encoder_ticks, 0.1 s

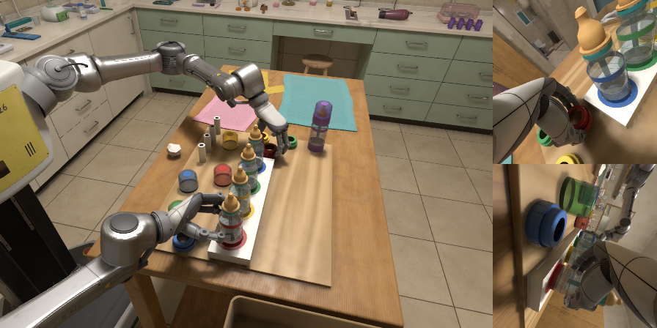R joints 69 45 -83 107 -8 -21 11, 686 59 939, 90 27 -34, -29 96 0, 48, tips 13 17 134, 25 81 135, 6 82 135, -11 82 132. L joints 46 76 -42 103 72 -57 22, 685 422 903, 0 0 -100, -96 29 0, 47, tips 13 -18 134, 26 -81 135, 7 -81 135, -11 -43 68. Torso joints 623. Base. Camera 858 -357 1499, -24 73 -64, 94 33 2
2836,2563,1103,3264,1954,1811,2179,48,13,17,134,25,81,135,6,82,135,-11,82,132,2572,2913,1566,3224,2871,1396,2293,47,13,-18,134,26,-81,135,7,-81,135,-11,-43,68,623,0,0,2048

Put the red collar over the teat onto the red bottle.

2836,2563,1103,3265,1954,1811,2179,32,15,40,130,24,69,133,6,76,134,-11,78,130,2615,2922,1579,3243,2881,1341,2336,32,14,-41,130,25,-68,133,7,-68,132,-11,-43,66,623,0,0,2048
